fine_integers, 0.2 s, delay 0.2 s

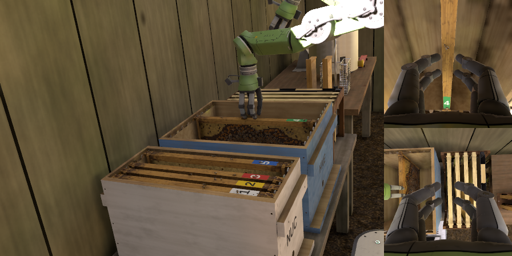R 548 -276 1045, 50 0 -87, -1 -100 0, 25, tips 18 -21 147, 18 21 147, -18 21 147, -18 -21 147. L 565 4 818, 0 0 -100, 0 -100 0, 28, tips 18 22 147, 18 -22 147, -18 -22 147, -18 22 147. Base. Camera 73 1298 1276, 47 -82 -33, -88 -46 -13
54759,-27626,104474,30345,-82,8101,2529,1844,-2062,14681,1842,2067,14668,-1842,2069,14668,-1842,-2068,14666,56466,443,81844,-31394,11,-46,2809,1839,2198,14689,1842,-2212,14693,-1842,-2212,14679,-1842,2169,14687,0,0,0

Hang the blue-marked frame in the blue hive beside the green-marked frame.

54778,-27619,104493,30344,-82,8099,2510,1844,-2062,14685,1842,2050,14718,-1842,2050,14718,-1842,-2050,14716,56413,2673,87944,-31374,7,-281,2768,1839,2226,14711,1842,-2150,14678,-1842,-2151,14664,-1842,2254,14714,-3,18,2
